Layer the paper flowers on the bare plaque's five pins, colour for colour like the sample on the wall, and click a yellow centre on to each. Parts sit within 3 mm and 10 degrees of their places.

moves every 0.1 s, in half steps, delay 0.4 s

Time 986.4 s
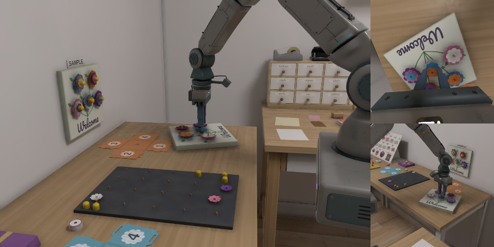C516 R515585522499600500476500403026e559467473

hold
R501502498
R501506498
R501506498
R500506500
R500504500
R500506500
hold
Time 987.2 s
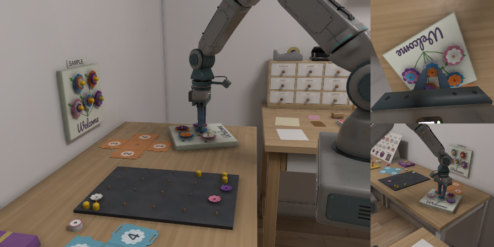C516 R515586521500600500476500403026e559467473

R500504500
hold
R500502500
hold
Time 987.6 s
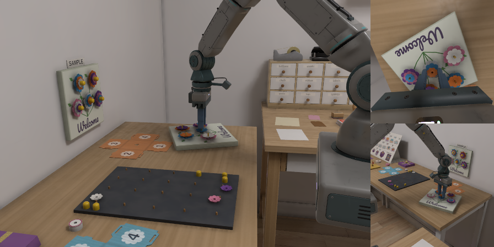C516 R515587521500600500476500403026e558467474

hold
R500504500
R500506500
R500508500
R500506500500500500510
R500504500500500500505
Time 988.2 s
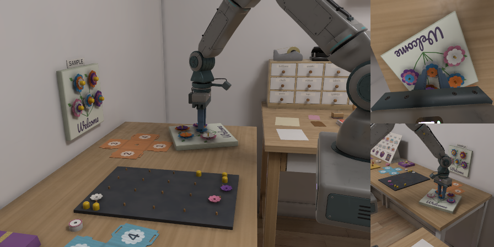C516 R515587521499600500476500403026e558468474

hold
hold
hold
hold
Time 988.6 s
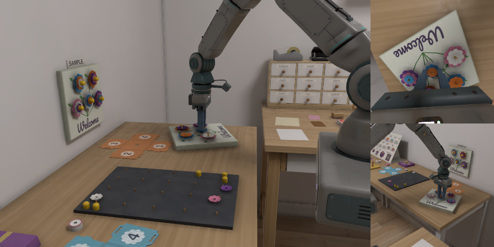C516 R515589521499600500476500403034e558468474

R501486498
R501474496500498500500
R501470474500492500500
R500474448500486500500
R499478415500480500500
R500482392500478500500
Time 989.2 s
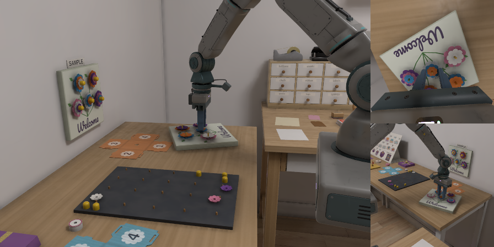C516 R515586521499600500476500403031e559467473

R500488379498480499500
R500492379498482499500
R500496379500482500500
R500496379500482500500
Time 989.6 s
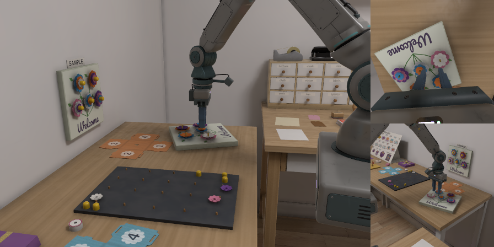C516 R515582506499600500488500401031e562460465

R500498379500482500500
R500500379498482499500
R500502379498482499500
R499502378500484500500e502488442
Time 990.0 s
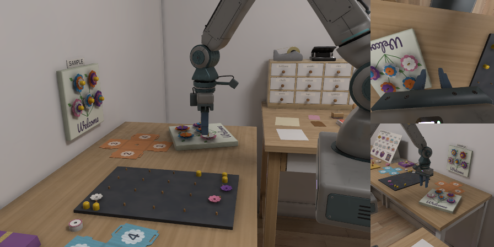C516 R516580481500600500501500400031e565454453

R500504379500484500500e500490442
R500506379500484500500
R500508379498484499500
R500510379498484499500
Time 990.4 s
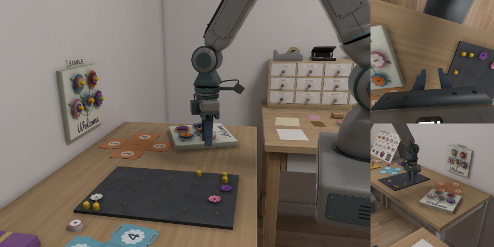C516 R516580460500600500512500401031e566451445

R500514379499484502500
R501518385499484502500
R502522402498488499500
R500524426498492499500
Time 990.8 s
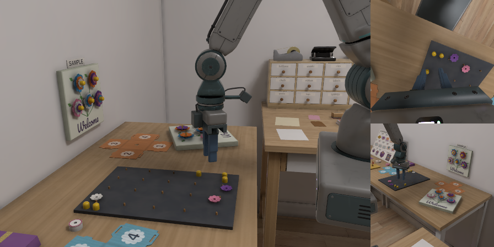C516 R516582432500600501525500403031e565450431

R499522457
R500514482499498502500
R500508497
hold
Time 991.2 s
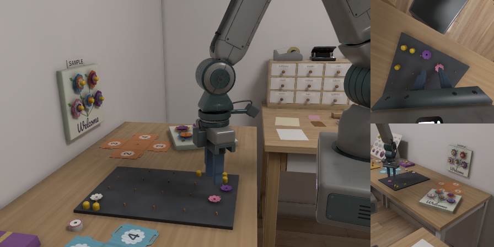C516 R517586412500600500533500406031e561452421

R500500500
hold
hold
hold
